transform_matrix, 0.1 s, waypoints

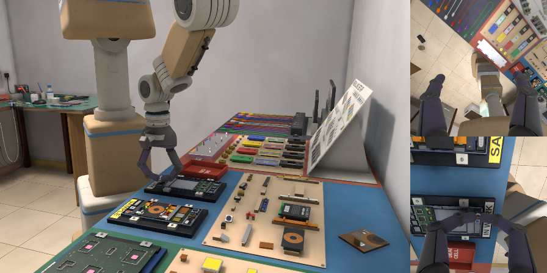R 52 -301 824, 0 0 -100, -73 69 0, 4, tips 0 -12 130, 0 9 131. L 397 99 1287, 0 0 -100, 0 -100 0, 126, tips 0 75 146, 0 -74 147. Base. Camera -168 -1044 1145, 41 88 -26, 91 -42 0
right matrix: -0.688 -0.726 -0.002 0.052 -0.726 0.688 0.000 -0.301 0.001 0.002 -1.000 0.824; gripper: 0.004; thumb: 0.000 -0.012 0.130; index: 0.000 0.009 0.131
left matrix: 1.000 0.000 -0.002 0.397 0.000 -1.000 0.002 0.099 -0.002 -0.002 -1.000 1.287; gripper: 0.126; thumb: 0.000 0.075 0.146; index: 0.000 -0.074 0.147
base: 0.000 0.000 0.000

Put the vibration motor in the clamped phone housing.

right matrix: -0.699 -0.715 -0.003 0.052 -0.715 0.699 0.002 -0.302 0.000 0.003 -1.000 0.821; gripper: 0.000; thumb: 0.000 -0.009 0.129; index: 0.000 0.004 0.128
left matrix: 1.000 0.000 -0.001 0.397 0.000 -1.000 0.001 0.100 -0.001 -0.001 -1.000 1.287
